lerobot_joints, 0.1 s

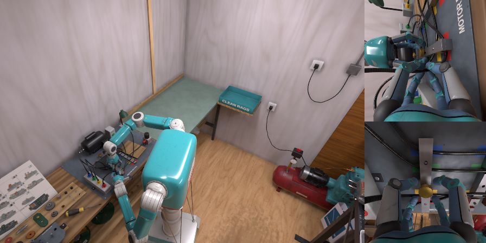R joints 82 28 -85 82 87 -74 -136, 471 -56 906, 0 3 -100, -89 -45 -1, 44, tips 0 -29 123, 29 0 123, 0 29 123, -32 0 123. L joints 10 19 -38 116 -153 40 -134, 422 9 919, 59 -73 -34, -74 -32 -59, 9, tips 0 11 123, 10 0 122, 0 -11 122, -12 0 123. Torso joints 494. Base. Camera -220 782 2226, 16 -74 -65, -97 -24 4
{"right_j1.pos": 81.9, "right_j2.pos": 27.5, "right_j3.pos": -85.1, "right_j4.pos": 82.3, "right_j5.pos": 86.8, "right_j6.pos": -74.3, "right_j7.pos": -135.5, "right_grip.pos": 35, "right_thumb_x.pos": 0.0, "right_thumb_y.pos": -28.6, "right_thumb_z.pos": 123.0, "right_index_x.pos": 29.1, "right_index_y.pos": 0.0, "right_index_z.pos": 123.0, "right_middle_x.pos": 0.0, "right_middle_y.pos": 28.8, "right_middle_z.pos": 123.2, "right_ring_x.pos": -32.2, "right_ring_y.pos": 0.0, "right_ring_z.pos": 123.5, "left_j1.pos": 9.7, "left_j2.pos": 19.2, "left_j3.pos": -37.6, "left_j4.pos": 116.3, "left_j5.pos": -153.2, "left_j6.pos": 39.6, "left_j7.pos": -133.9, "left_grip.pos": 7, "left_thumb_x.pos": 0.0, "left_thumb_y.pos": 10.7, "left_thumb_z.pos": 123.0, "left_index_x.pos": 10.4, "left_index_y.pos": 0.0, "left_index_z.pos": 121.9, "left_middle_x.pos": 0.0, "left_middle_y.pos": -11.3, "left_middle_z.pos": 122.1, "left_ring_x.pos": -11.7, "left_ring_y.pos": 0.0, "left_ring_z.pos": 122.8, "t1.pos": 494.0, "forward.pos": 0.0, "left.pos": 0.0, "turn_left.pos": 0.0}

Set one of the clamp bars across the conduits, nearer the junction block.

{"right_j1.pos": 83.5, "right_j2.pos": 29.6, "right_j3.pos": -83.7, "right_j4.pos": 85.0, "right_j5.pos": 88.2, "right_j6.pos": -76.2, "right_j7.pos": -133.3, "right_grip.pos": 35, "right_thumb_x.pos": 0.0, "right_thumb_y.pos": -28.6, "right_thumb_z.pos": 123.0, "right_index_x.pos": 29.5, "right_index_y.pos": 0.0, "right_index_z.pos": 123.4, "right_middle_x.pos": 0.0, "right_middle_y.pos": 29.3, "right_middle_z.pos": 123.0, "right_ring_x.pos": -29.2, "right_ring_y.pos": 0.0, "right_ring_z.pos": 123.5, "left_j1.pos": 9.7, "left_j2.pos": 19.1, "left_j3.pos": -37.6, "left_j4.pos": 116.4, "left_j5.pos": -153.2, "left_j6.pos": 39.7, "left_j7.pos": -133.9, "left_grip.pos": 0, "left_thumb_x.pos": 0.0, "left_thumb_y.pos": 0.9, "left_thumb_z.pos": 117.5, "left_index_x.pos": -3.2, "left_index_y.pos": 0.0, "left_index_z.pos": 114.9, "left_middle_x.pos": 0.0, "left_middle_y.pos": 2.4, "left_middle_z.pos": 114.9, "left_ring_x.pos": 3.4, "left_ring_y.pos": 0.0, "left_ring_z.pos": 115.1, "t1.pos": 494.0, "forward.pos": 0.0, "left.pos": 0.0, "turn_left.pos": 0.0}
